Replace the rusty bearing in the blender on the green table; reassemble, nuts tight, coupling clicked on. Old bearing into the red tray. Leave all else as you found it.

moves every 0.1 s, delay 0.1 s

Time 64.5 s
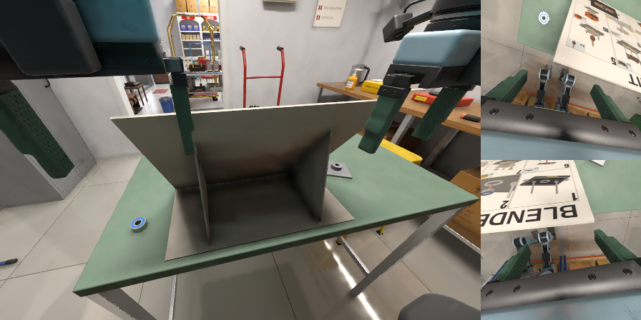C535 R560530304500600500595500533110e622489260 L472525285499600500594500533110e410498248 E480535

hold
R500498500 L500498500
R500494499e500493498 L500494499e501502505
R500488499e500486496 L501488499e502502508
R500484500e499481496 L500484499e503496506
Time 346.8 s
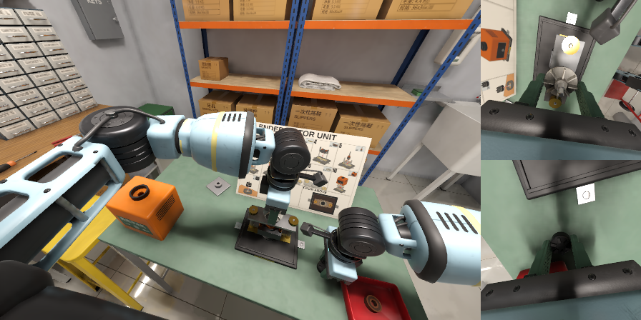C540 R561635288500600500531500595033e625551256 L525602312500600501469501405055e448540312 E512540

L500505500
hold
hold
L500501500500500500517
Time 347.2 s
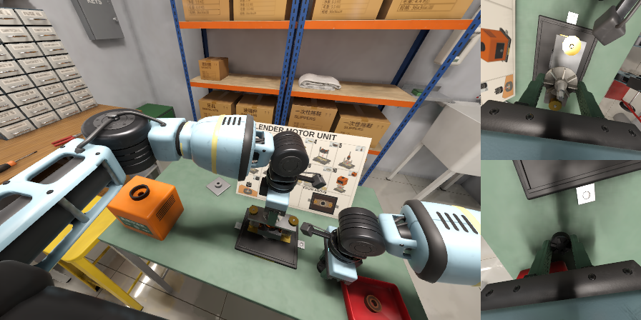C540 R561635288500600500531500595033e625551256 L526603312501600501470501405055e448541312 E512540

L500499500
L500488500
L498476500
L487471502
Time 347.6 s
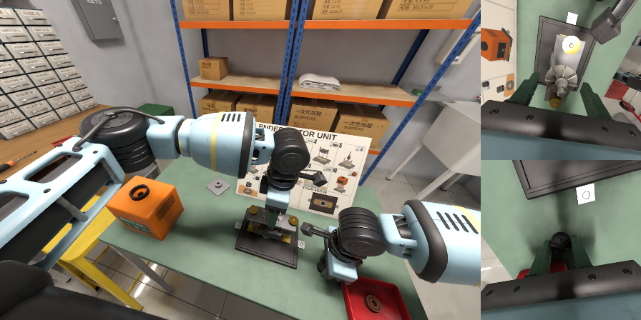C540 R561635288500600500531500595033e625551256 L525600312501600501470501405072e448540312 E512540

L473471505
L460477507e461487500
L452486508e453491498
L448493508e449496495
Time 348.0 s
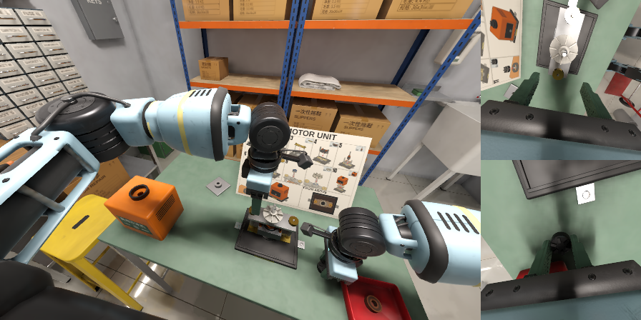C540 R561634288500600500531500595033e625550256 L512589314501600501470501405072e437534312 E512540

L448495508499501500500
L449499508
L448501508
L448501509
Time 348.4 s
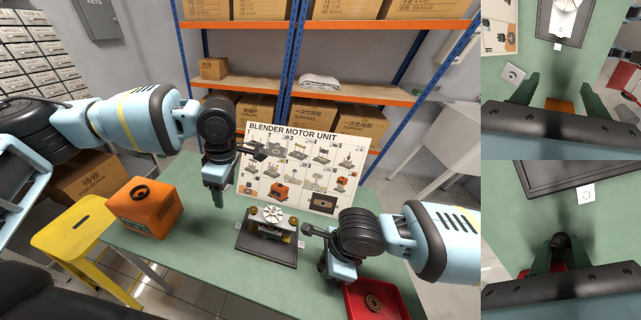C540 R561635288500600500531500595033e625551256 L489588318501600500469501405072e414534309 E512540

L448502509e457503481
L449503508e458502478
L448504508e461504476
L448504509
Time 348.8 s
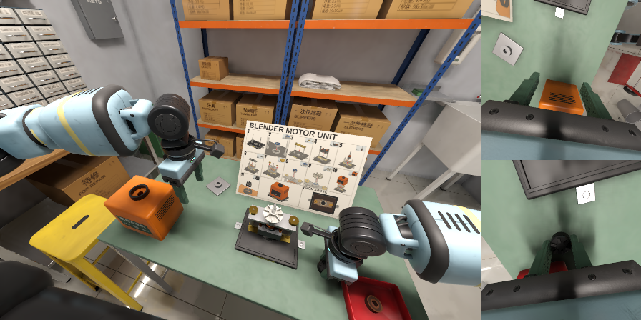C540 R561634288500600500531500595033e625551256 L466588322501600501469501405072e394536301 E512540

L449506508
L449506508
L449506509
L450507508
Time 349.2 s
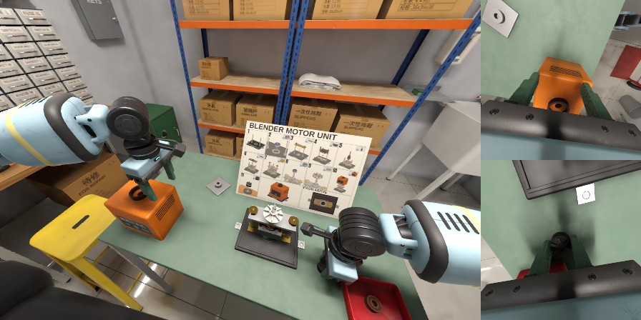C540 R561634288500600500531500595033e625551256 L443591326501600501469501405072e378539288 E512540

L454507507
L464505506
L476504504
L488502502
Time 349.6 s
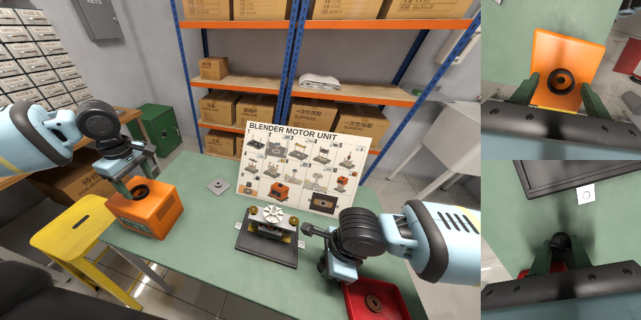C540 R561634288500600500531500595033e625551256 L426593329500600501469501405072e369543278 E512540

hold
hold
hold
L500509500499501500500e499498499
L499517499
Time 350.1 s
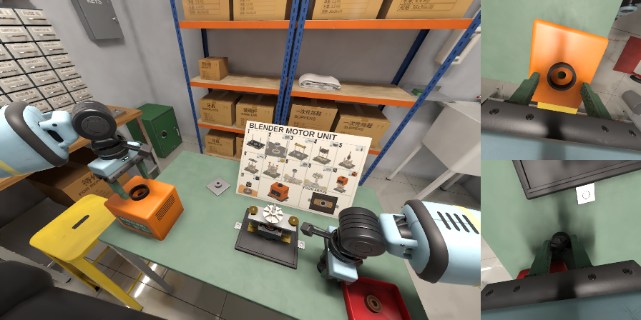C540 R561634288500600500531500595033e625551256 L424593330500600501469501405072e367543276 E512540

L500515500
L500510499
L500504500
hold
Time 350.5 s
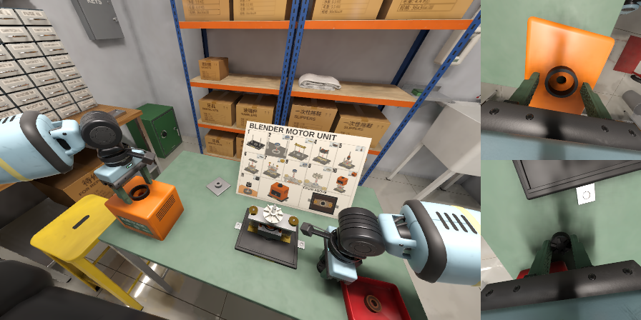C540 R561635288500600500531500595033e625551256 L424600330500600500468500405072e367544276 E512540

L500500500
L500500500500500500460
L500500500500500500460
L500501500500500500460
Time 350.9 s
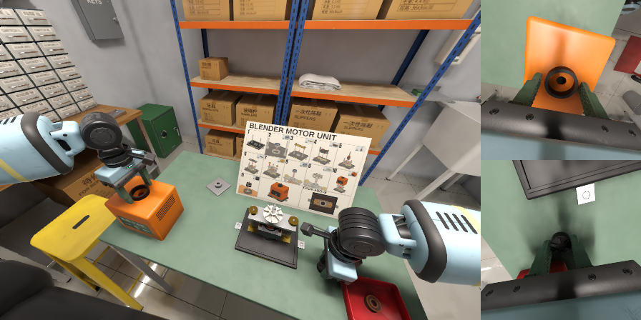C540 R561635288500600500531500595033e625551256 L424600330500600500468500405058e367544276 E512540

L500501500500500500460
L500501500500500500490
L500501500500500500490
L500501500500500500490
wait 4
L500489500
L502476499
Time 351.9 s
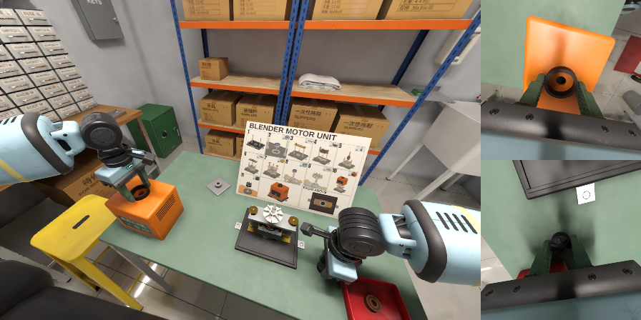C540 R561635288500600500531500595033e625551256 L424600330500600500468500405054e367544276 E512540

L510464499
L519459498
L530461496
L538467494e518482521
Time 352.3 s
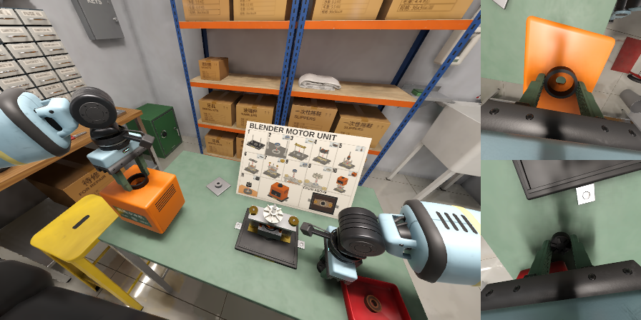C540 R561635288500600500531500595033e625551256 L429584329500600500468500405054e369541279 E512540

L543472493
L545474493
L546477493
L546478493e530483522
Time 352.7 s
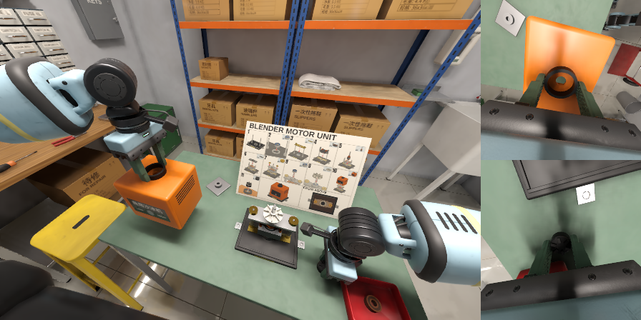C540 R561635288500600500531500595033e625551256 L448573325500600500468500405054e379534289 E512540

L548480492e534482522
L548481492e535483520
L548482492e537483518
L549483492e541484517
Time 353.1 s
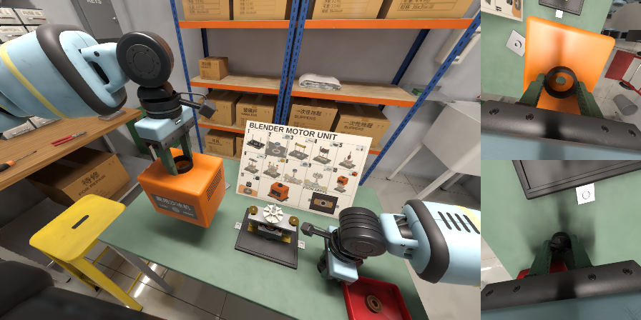C540 R561634288500600500531500595033e625550256 L469564321500600500468500405054e394525298 E512540

L549484492e542484514
L549485492500499500500e545485512
L549486492e545486509
L549486492e545487506
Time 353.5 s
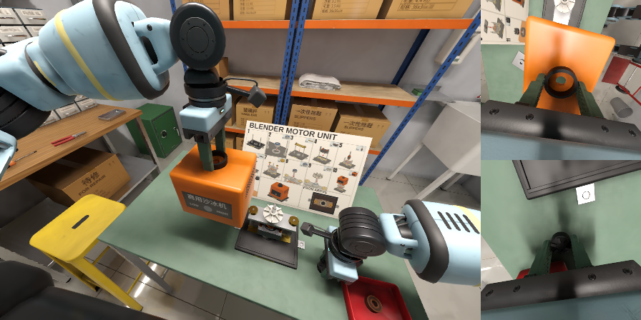C540 R561634288500600500531500595033e625551256 L491557318500600499469499405054e413519305 E512540

L549488492e546488503
L550489492e547489500
L548491492501500500500
L544494492
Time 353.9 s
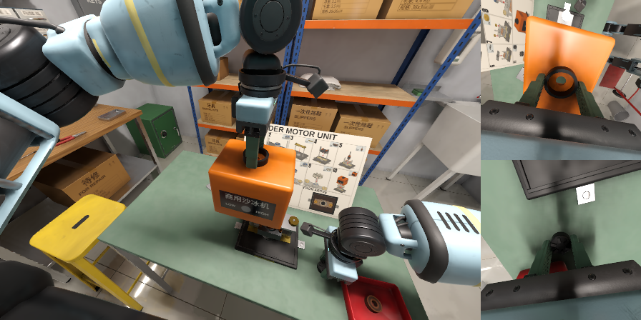C540 R561634288500600500531500595033e625551256 L512553314500600499469499405054e434513306 E512540

L533499494
L521503497
L510502499
hold
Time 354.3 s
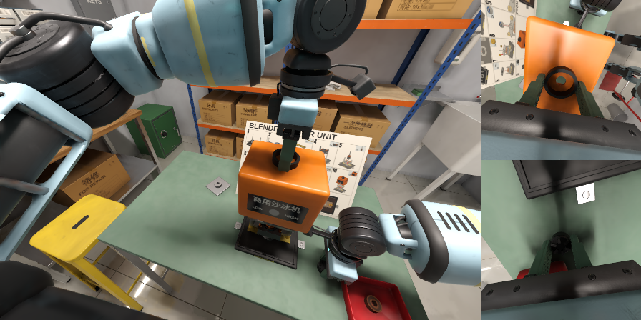C540 R561634288500600500531500595033e625551256 L525553311500600500469500405054e449513305 E512540

hold
hold
hold
L500512500
L499525500500499499500e496509505
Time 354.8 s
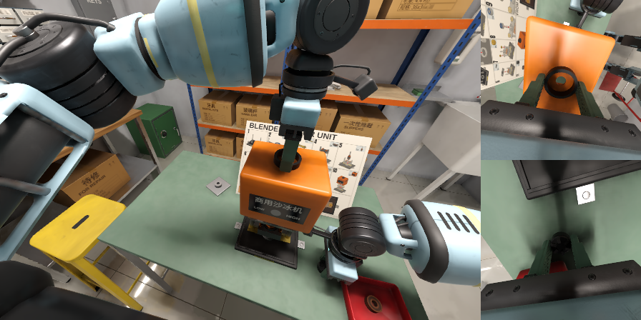C540 R561634288500600500531500595033e625551256 L526553311500600500469500405054e450513305 E512540

L499534500e494513506
L500537500e495518507
L500542500e498519507
L500540500
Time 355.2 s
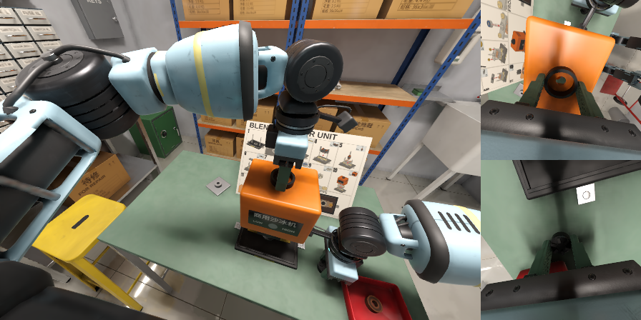C540 R561634288500600500531500595033e625551256 L526569311501600500470500405054e448519308 E512540

L500538500
L500535500500500501500
L500528500
L500522499
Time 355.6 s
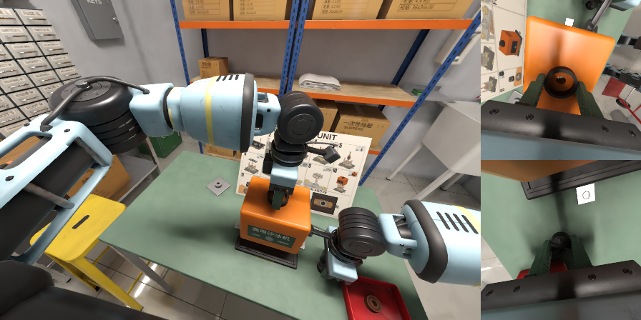C540 R561635288500600500531500595033e625551256 L526586312501600500470500405054e448528310 E512540

L500517499
L499515500
L499508500
hold
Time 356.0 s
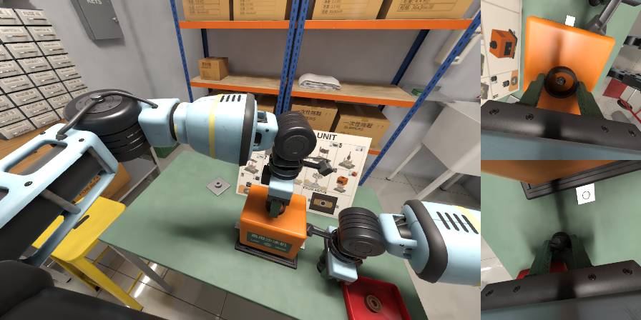C540 R561635288500600500531500595033e625551256 L526594312500600500470500405054e448533311 E512540

hold
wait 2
L500500500501501500500
L500502499502502499500
L500503499e499498500
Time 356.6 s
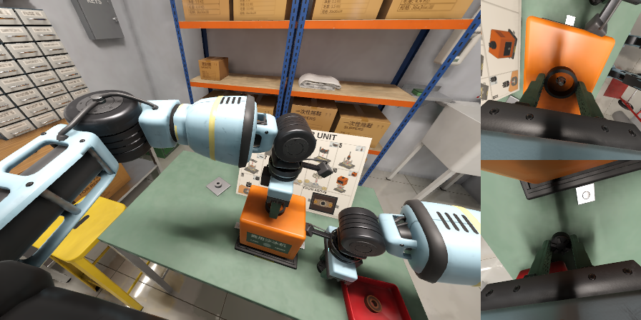C540 R561635288500600500531500595033e625551256 L526594311501600501468502405054e448533311 E512540

L500502499e500499500
L500501499e501500500
L500501499e501500500
L500501498e500500500
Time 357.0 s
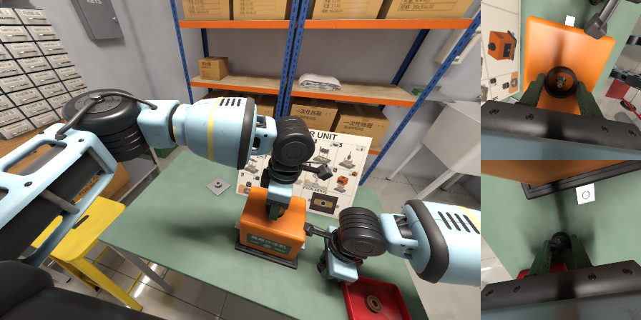C540 R561634288500600500531500595033e625550256 L526595311501600501468502405054e447533311 E512540

L501499497e501500500
L502499497e502498499
L502499497
L501500499499500499500
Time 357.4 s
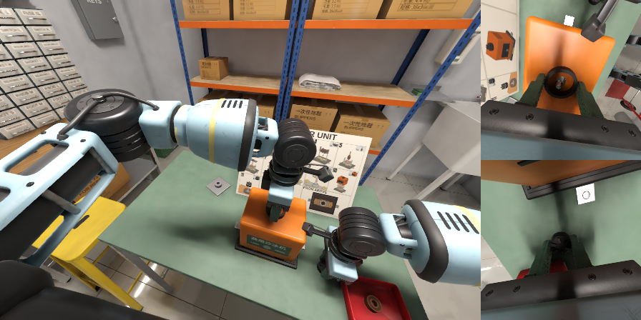C540 R561635288500600500531500595033e625551256 L526596310501600502468502405054e448533311 E512540

L500503500498500499500
L500503502
L499503503498501499500
L499503503
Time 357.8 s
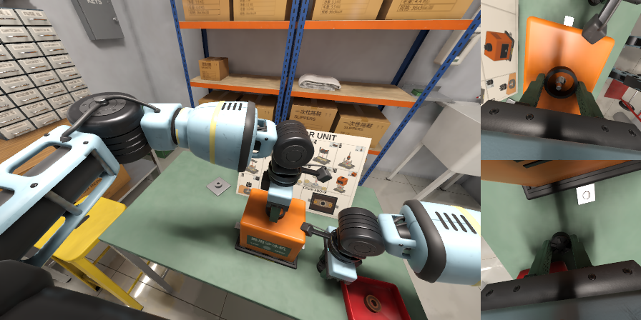C540 R561635288500600500531500595033e625551256 L526597311502600500468500405054e448534312 E512540

L499503502
hold
L500502501500500500500
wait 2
R500488500 L500502501500500500519
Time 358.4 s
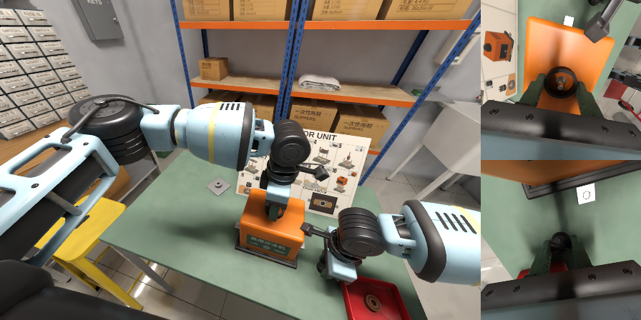C540 R561635288500600500531500595033e625551256 L526597311502600499468499405054e447535312 E512540

R500475500
R498463501
R496455503e501476499 L500498500
R491452506e496473504 L499487500
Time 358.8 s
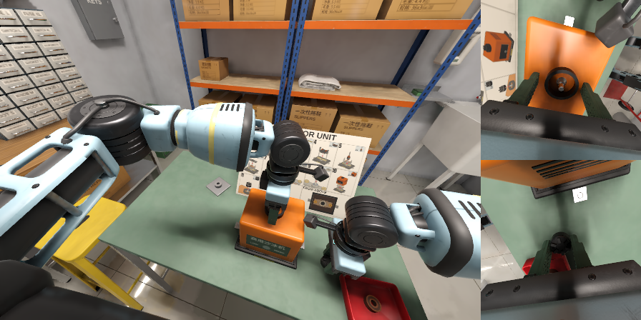C540 R560622289500600500531500595033e626546255 L526598311502600499468499405073e447535312 E512540

R485453509e491476509 L496477500500500500506
R479455514e485475514 L485472503
R474459517 L470473505500500500508
R470462520 L458478508
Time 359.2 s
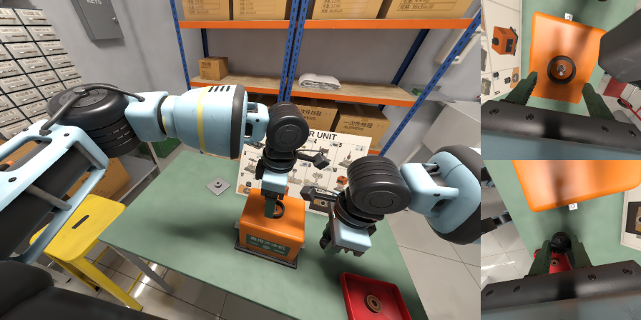C540 R553601293500600500531500595033e622535258 L521587312502600499468500405085e444531312 E512540

R468466521 L451486509500500501507e455493497
R466468523 L448489509e452494494
R465470523 L448492508500499501507e451496491
R465474524 L448495509
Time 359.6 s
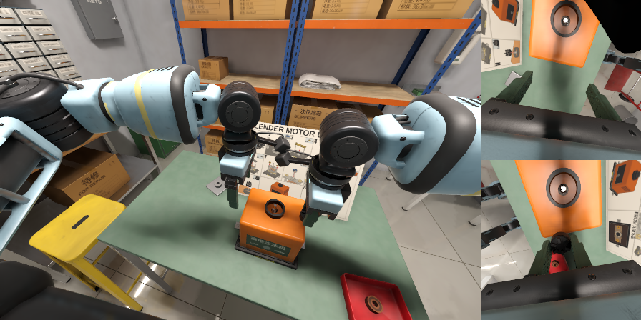C540 R539586303500600499531500595033e610526268 L499581316502600500468500405100e424526310 E512540

R466478523 L447497509500500501507
R473485518e473492512 L448499509
R482489512e481493507 L453498508
R491495506501499501500e490495503 L463499506
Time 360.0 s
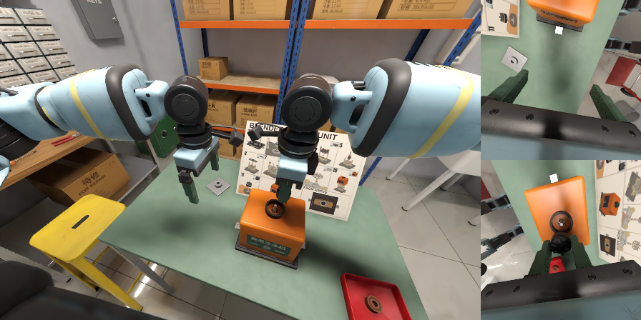C540 R525577312500600500531500595033e594521276 L474580321501600500469500405107e399529302 E512540

Re498500501 L476500504
R501500500500500500500 L488500503
hold
L500500500500499500500
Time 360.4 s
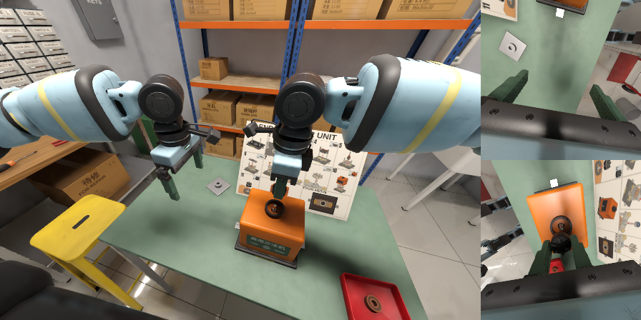C540 R524577313500600500531500595033e593521277 L467580322501600500469500405107e393530299 E512540

hold
R500500500
R500502500
R500511501
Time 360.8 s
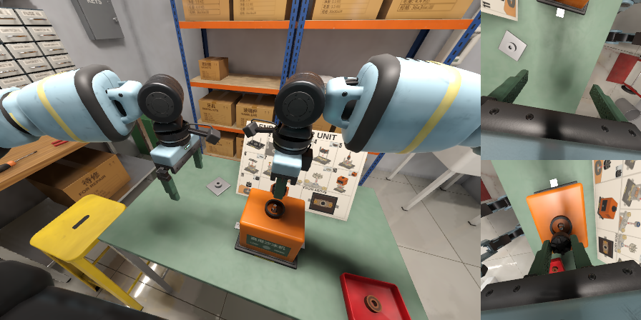C540 R524577313500600500531500595033e593521277 L468580322501600500469500405107e393530299 E512540

R500521501
R500526500
R500526500
R501520500e502507501
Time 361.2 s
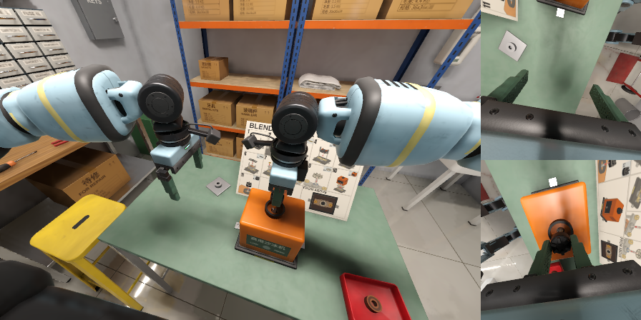C540 R524586313500600500531500595033e593525278 L468580322501600500469500405107e393530299 E512540

R501513501
R500508500
R499507500
R500504500
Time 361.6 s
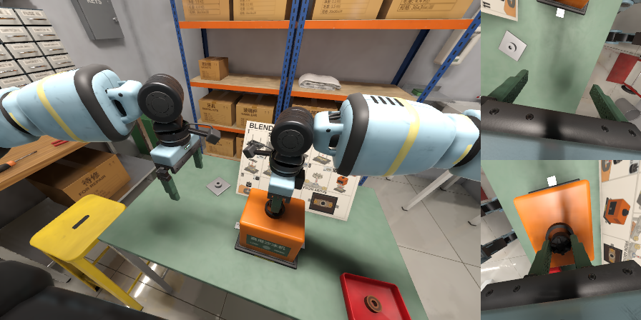C540 R524592313500600500531500595033e593528278 L468580322501600500469500405107e393530299 E512540

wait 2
R500502500
hold
R500505500
R501508500
R501511500
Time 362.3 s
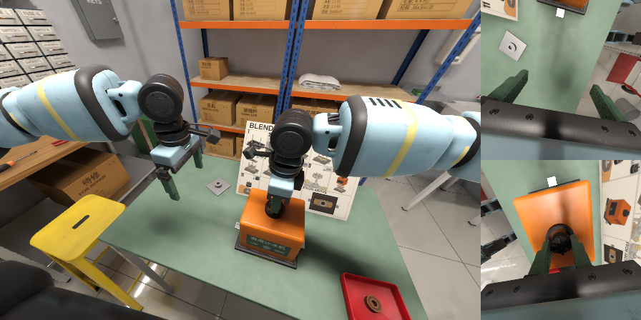C540 R524593313500600500531500595033e593529279 L468580322501600500469500405107e393530299 E512540

R501511500
R501511500
L500501501
R501504500
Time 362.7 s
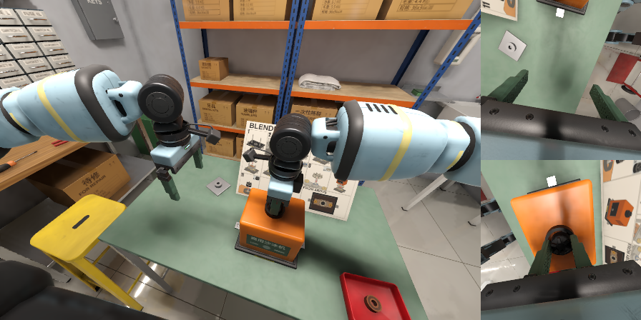C540 R524595313499600500531500595033e593530279 L468580322501600500469500405107e393530299 E512540

R501501500
R501499500
R500498500
hold
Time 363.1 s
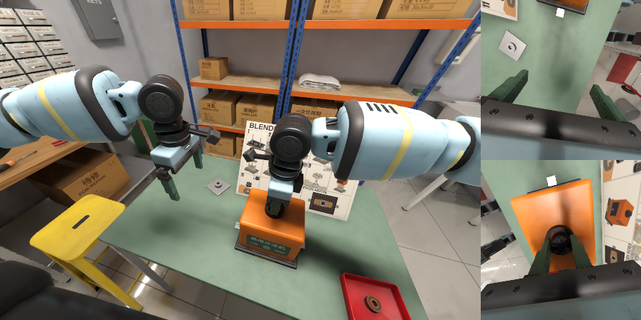C540 R524594313500600500531500595033e593530279 L468580322501600500469500405107e393530299 E512540

hold
R500499500500500500515
R500498500
R500490500
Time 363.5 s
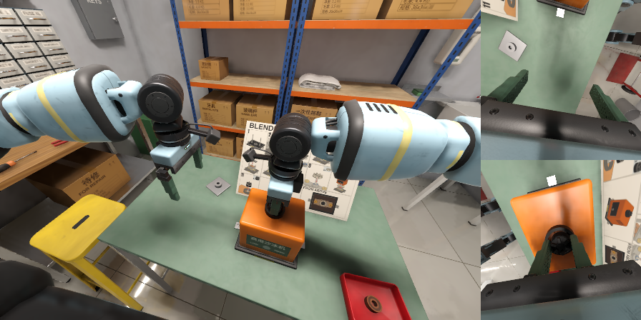C540 R524594313500600500531500595040e593530279 L468580322501600500469500405107e393530299 E512540

R502481499500500500508
R507475497e507484493 L500500500
R515473493500500500510
R527478487
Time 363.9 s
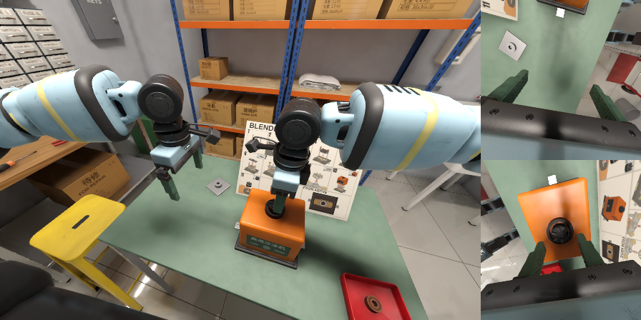C540 R527585312500600500531500595062e595526277 L468580322501600500469500405107e393530299 E512540

R537485482500500500511
R542491480
R543494480500500500510e538500471
R543498479e536499468
